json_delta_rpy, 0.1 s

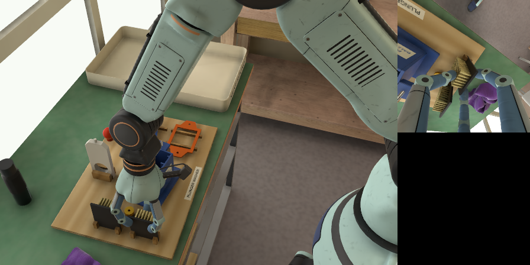R 370 240 85, -6 13 -99, -38 91 14, 40, tips 0 -24 146, 25 16 148, -25 16 148. Base. Camera 4 525 814, 42 -55 -72, -79 -62 1

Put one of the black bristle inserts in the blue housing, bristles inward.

{"arm": {"position": {"x": 0.0, "y": -0.1, "z": 2.4}, "grip": 0.18}}
